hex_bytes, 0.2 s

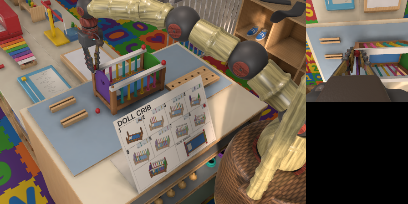R -220 849 1083, 0 100 0, 78 0 62, 19. Base. Camera 1037, 4 70 71, 100 -5 0

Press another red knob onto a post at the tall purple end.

7FE8017FC800800800C61800800800
